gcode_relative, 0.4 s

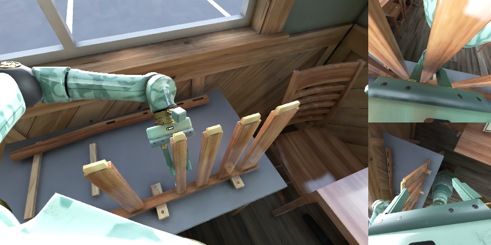R 433 -288 1176, 7 27 -96, -35 -90 -28, 110. L 293 85 972, -63 -48 -61, -60 80 0, 32. Base. Head 17 53. Camera 123 22 1408, 57 18 -80, 29 -96 0

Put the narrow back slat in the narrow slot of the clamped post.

T2 G91 G1 X-0.6 Y0.5 Z-14.5 A0.0 B0.0 C0.0 S21.5
